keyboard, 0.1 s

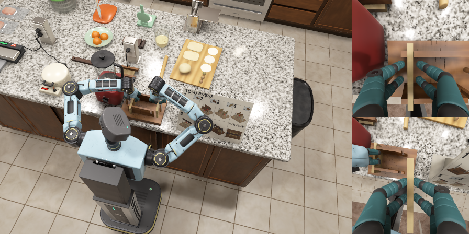R -46 1297 864, 1 97 26, 100 0 -6, 6, tips 18 -11 130, 19 11 130, -19 11 130, -19 -11 130. L -213 1466 989, 6 96 27, 97 0 -23, 22, tips 19 19 131, 19 -19 131, -19 -22 131, -19 19 131. Base. Camera 1576, 4 87 50, 100 -4 0

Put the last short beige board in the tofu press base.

R> a7 f3 w8 e1 x6 L> a1 r18 s1 i1 middle 0 1 0
